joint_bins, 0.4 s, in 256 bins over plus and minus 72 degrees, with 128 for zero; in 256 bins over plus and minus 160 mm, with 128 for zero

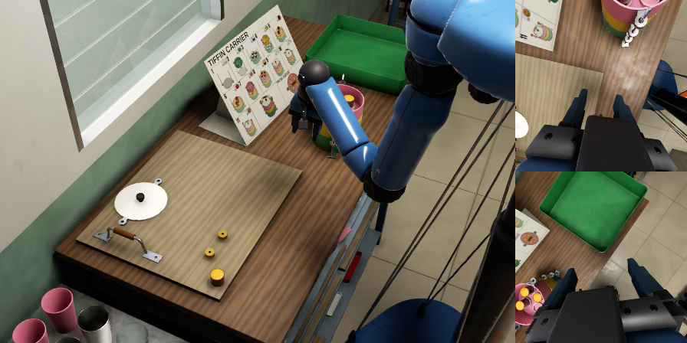R joints 20 18 115 0 -108 0, 547 -386 1149, 40 -15 -91, -34 -94 0, 94. L joints -6 4 116 6 -109 -55, 478 149 1047, 19 -12 -97, -88 -45 -11, 50. Torso joints 831. Base. Camera -475 1077 2122, 57 -46 -68, -62 -78 0

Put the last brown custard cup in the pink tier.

128 128 128 128 128 128 255 150 121 130 126 126 126 135 128 128 128 128
